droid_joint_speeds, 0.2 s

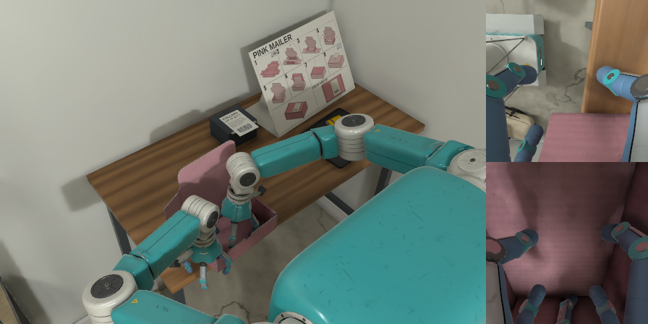R joints 72 20 -74 77 77 -73 -68, 463 5 834, -1 18 -98, -73 67 13, 74, tips 0 -44 123, 50 0 124, 0 43 124, -41 0 123. L joints 66 35 -76 95 74 -83 -61, 422 121 816, -5 1 -100, 69 73 -2, 76, tips 0 45 123, 45 0 123, 0 -45 123, -40 0 122. Torso joints 453. Base. Camera -144 467 1841, 55 -46 -70, -64 -77 -1

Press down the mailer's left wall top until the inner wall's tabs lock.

[-0.23, 0.01, 0.25, -0.03, 0.10, 0.43, -0.27, 0.41, 0.000, 0.000, 0.000, 0.000, 0.000, 0.000, 0.000, 0.000, 0.000, 0.000, 0.000, 0.000, 0.00, 0.00, 0.00, 0.00, 0.00, 0.00, 0.00, 0.40, 0.000, 0.000, 0.000, 0.000, 0.000, 0.000, 0.000, 0.000, 0.000, -0.015, 0.000, 0.002, 0.000, 0.000, 0.000, 0.00]
